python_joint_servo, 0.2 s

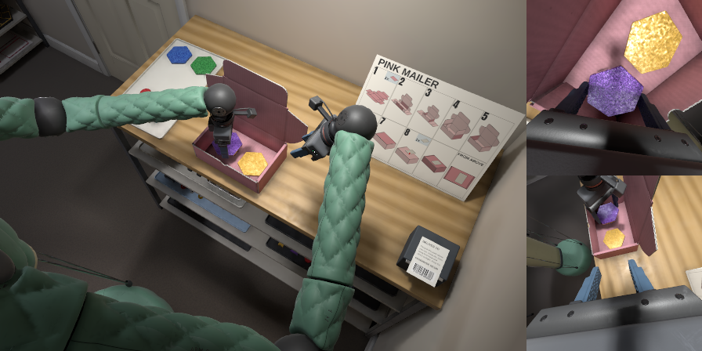R joints 29 52 -24 96 91 -91 -64, 741 -410 228, -3 57 -82, 100 -2 -6, 50. L joints 41 5 -60 83 37 -100 -3, 731 -156 55, 0 0 -100, -88 -48 0, 86. Torso joints 915. Base. Camera 216 -646 1095, 40 28 -87, 54 -84 -2
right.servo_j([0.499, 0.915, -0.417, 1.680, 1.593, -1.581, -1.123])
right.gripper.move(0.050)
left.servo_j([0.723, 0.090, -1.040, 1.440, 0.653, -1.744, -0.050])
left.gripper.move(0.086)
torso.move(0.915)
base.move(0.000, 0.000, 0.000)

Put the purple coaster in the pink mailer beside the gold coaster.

left.servo_j([0.705, 0.087, -1.053, 1.403, 0.635, -1.698, -0.065])
left.gripper.move(0.078)
